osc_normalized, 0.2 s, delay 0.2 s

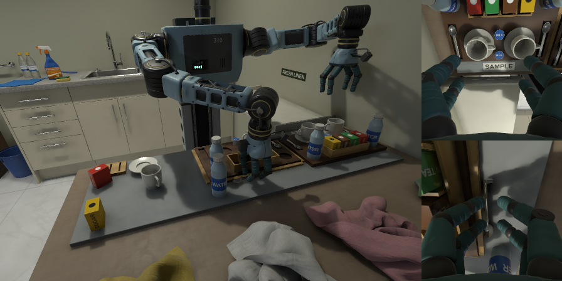R 524 1 43, -12 -1 -99, 99 0 -12, 14, tips 18 -16 131, 19 15 131, -19 15 131, -19 -15 131. L 390 398 222, 0 0 -100, -5 -100 0, 79, tips 19 48 131, 19 -47 132, -19 -48 131, -19 48 131. Base. Camera 984 -259 420, -86 25 -45, 30 95 -4

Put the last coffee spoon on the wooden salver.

[0.014, -0.002, -0.009, 0.000, 0.000, 0.000, 0.74, 0.000, 0.000, 0.000, 0.000, 0.000, 0.000, 0.000, 0.000, 0.000, 0.000, 0.000, 0.000, 0.000, 0.000, 0.000, 0.000, 0.000, 0.000, -0.42, 0.000, 0.000, 0.000, 0.000, 0.000, 0.000, 0.000, 0.000, 0.000, 0.000, 0.000, 0.000, 0.000, 0.000, 0.000]
